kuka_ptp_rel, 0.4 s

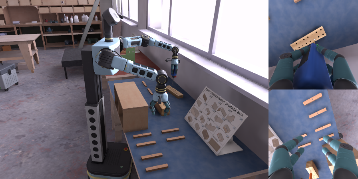R joints -41 114 23 86 -70 71 7, 467 -478 1115, 0 0 -100, -100 2 0, 50, tips 19 -34 131, 19 33 131, -19 33 131, -19 -33 131. L joints 94 42 -114 54 -72 74 100, 594 372 1059, 1 -5 -100, -4 100 -5, 15, tips 21 14 128, 19 -17 130, -19 -16 130, -19 16 129. Torso joints 860. Base. Camera 457 -1479 1735, -13 89 -43, 99 14 -1

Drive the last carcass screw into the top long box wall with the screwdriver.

R: GRIP(50.9)
L: PTP_REL {A1 -1.39, A2 -0.02, A3 -0.08, A4 -0.04, A5 -0.12, A6 -1.43, A7 -0.05}
L: GRIP(0.4)
